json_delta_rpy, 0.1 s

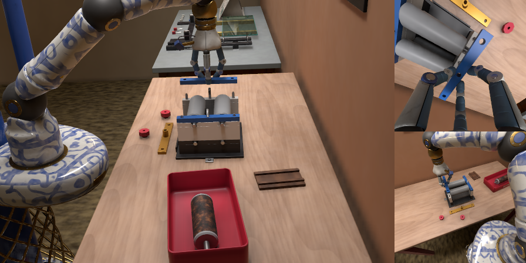R 435 369 176, 0 0 -100, -34 94 0, 26, tips 0 -18 150, 19 12 147, -19 12 148. Base. Camera 934 -811 627, -38 81 -44, 92 39 -6

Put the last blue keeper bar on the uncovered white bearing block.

{"arm": {"position": {"x": 0.0, "y": 0.1, "z": -0.4}, "grip": 0.08}}
